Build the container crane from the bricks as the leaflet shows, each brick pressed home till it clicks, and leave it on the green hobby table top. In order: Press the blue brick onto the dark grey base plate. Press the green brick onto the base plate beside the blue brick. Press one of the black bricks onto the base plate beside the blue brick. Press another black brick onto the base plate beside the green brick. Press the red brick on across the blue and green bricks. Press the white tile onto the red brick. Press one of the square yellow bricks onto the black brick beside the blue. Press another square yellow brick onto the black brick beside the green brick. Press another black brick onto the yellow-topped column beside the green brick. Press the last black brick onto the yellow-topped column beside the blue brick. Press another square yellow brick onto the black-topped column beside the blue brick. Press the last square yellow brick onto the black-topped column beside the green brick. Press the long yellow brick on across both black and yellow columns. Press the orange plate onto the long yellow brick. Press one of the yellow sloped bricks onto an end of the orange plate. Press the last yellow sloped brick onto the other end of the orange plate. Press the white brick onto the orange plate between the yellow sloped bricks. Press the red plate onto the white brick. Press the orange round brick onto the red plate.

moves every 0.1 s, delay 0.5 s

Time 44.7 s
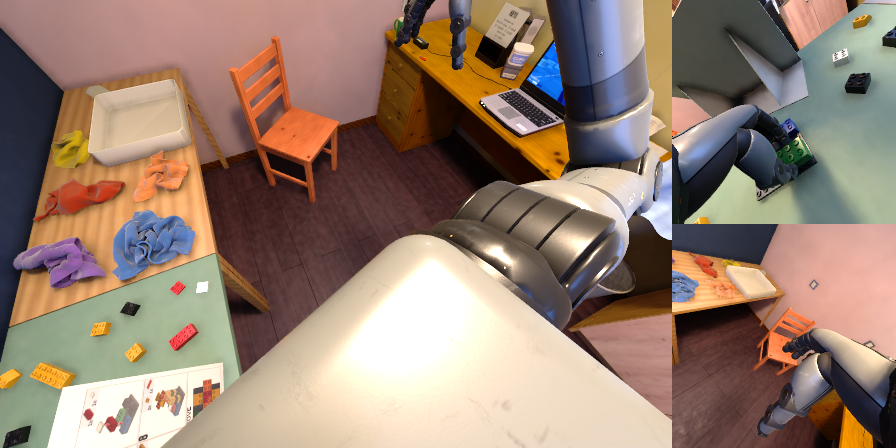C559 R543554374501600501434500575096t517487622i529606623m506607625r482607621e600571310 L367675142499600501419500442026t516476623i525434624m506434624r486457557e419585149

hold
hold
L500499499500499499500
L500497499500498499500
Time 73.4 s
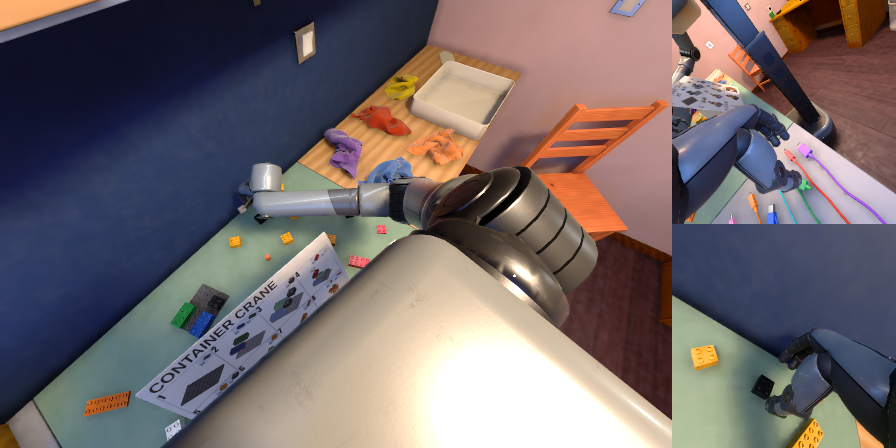C559 R434667367500600500425501566055t517511624i527583625m506582625r487540567e538604326 L396660134500600500417500444050t517487624i527420625m506420624r487460567e451571131

hold
hold
hold
hold
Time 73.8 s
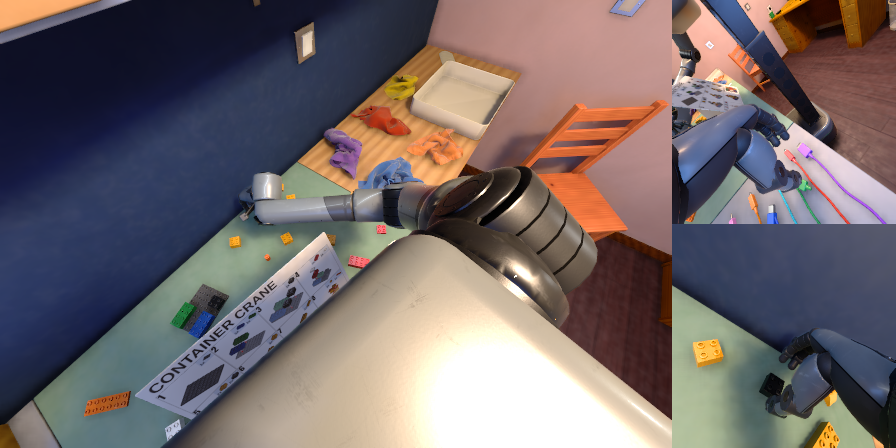C559 R433673366500600500424500566055t517511624i527583625m506582625r487540567e537606325 L396660134500600500417500444050t517487624i527420625m506420624r487460567e451571130

R501507502502499499500t500505500i500495500m500495500
R502514504504499499500
R501514503t500505500i500495500m500495500
R500510501t500504500i500495500m500495500
R500506500t500504500i500495500m500495500
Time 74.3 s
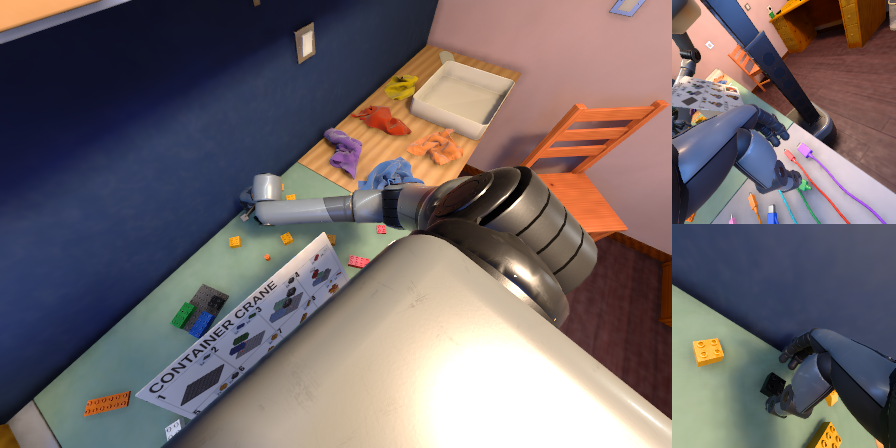C559 R433673366500600500425500566055t517511624i527583625m506582625r487540567e537606324 L396660134500600500417500444050t517487624i527420625m506420624r487460567e451571130

R500503500t500504500i500495500m500495500
Rt500504500i500495500m500495500
R500501500t500504500i500495500m500495500
Rt500504500i500495500m500495500
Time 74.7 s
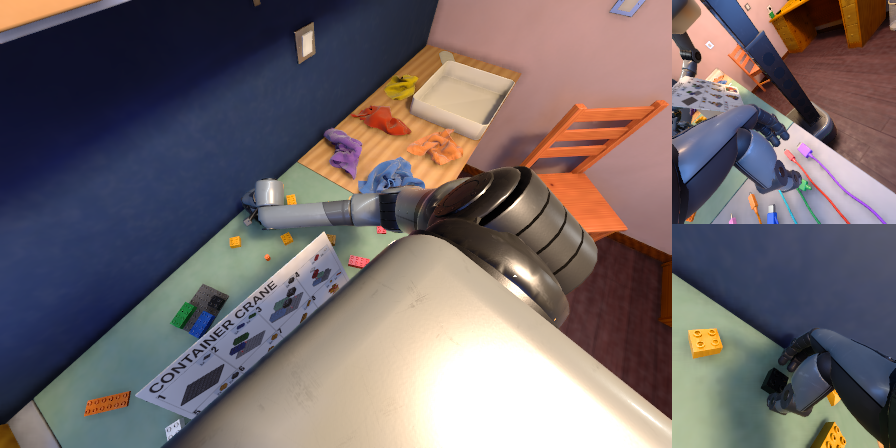C559 R433678368501600503424499565043t517517624i526576625m506576625r487540567e535607323 L396660134500600500417500444050t517487624i527420625m506420624r487460567e451571130

R500499500t500505500i500495500m500495500
R500496500t499500500i500495500m500499500
R501493501t500504499i500499499m500499499
R501490501t501509498i500498499m500497498r500500497
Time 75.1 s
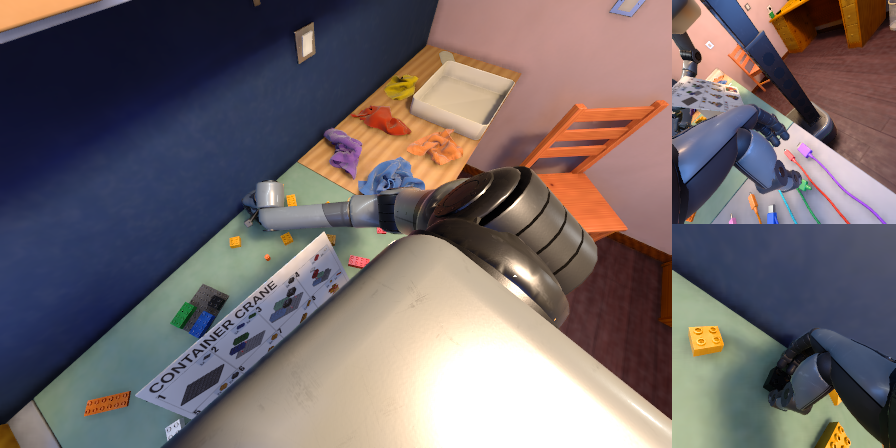C559 R433679368501600503424498565032t517521624i526570625m506569625r487540567e535607323 L396660134500600500417500444050t517487624i527420625m506420624r487460567e451571130

R500488500t501513497i500497499m500495498
R500492499t501511498i500495499r500500497
Rr500500497
R500500500i500494499m500494499r500500497
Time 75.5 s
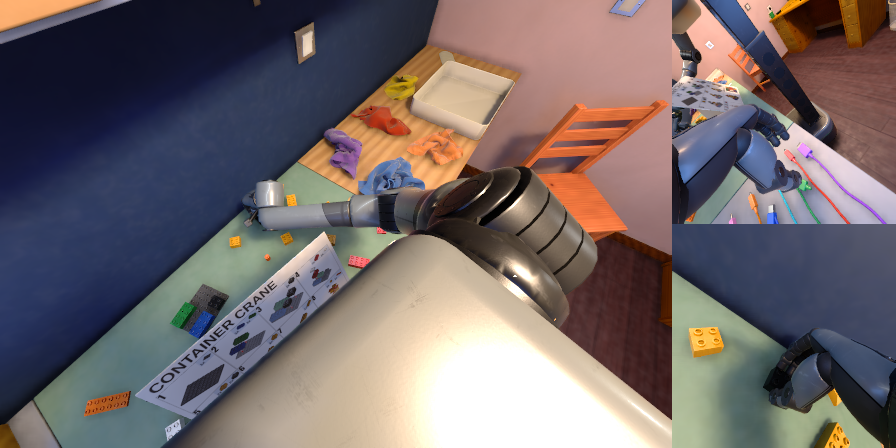C559 R433678368501600503424498565029t517521624i525567625m506567625r487540567e535607323 L396660134500600500417500444050t517487624i527420625m506420624r487460567e451571130

Rr500500497
hold
Rm500495498r500500497
R498499498
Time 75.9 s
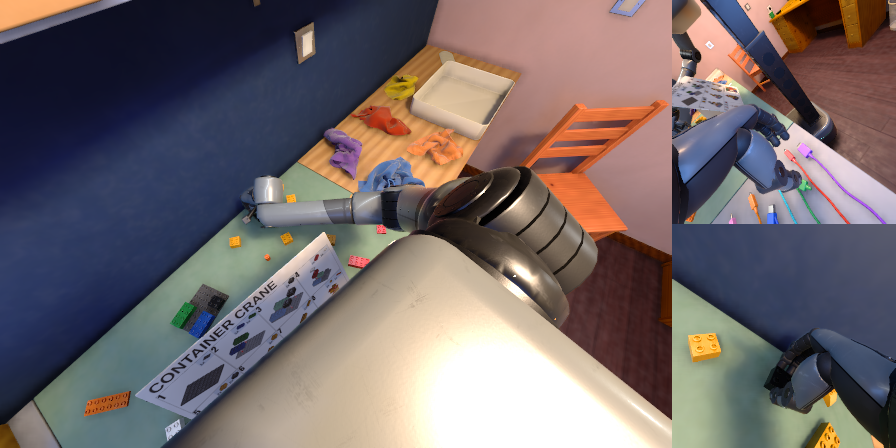C559 R433675367501600503424498565027t517524623i525568625m506567624r487540563e536606324 L396660134500600500417500444050t517487624i527420625m506420624r487460567e451571131

R489496491500498500500e494497504
R474491477500496500500t501511498r500501499e485494507
R460485460500494500500e475491507
R450481442499492500500e466488507
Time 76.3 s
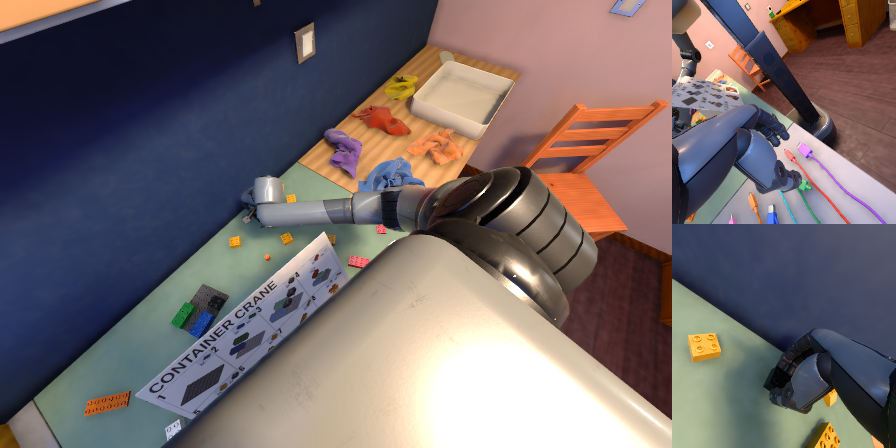C559 R433675368501600503424498565027t517523624i525567625m506567625r487540560e536606324 L396660134500600500417500444050t517487624i527420625m506420624r487460567e451571130

R446478428499491500500r500501499e459483508
R450478420499490500500e455479507
R461481418499489500500e456475506
R474486422498489499500e461474504
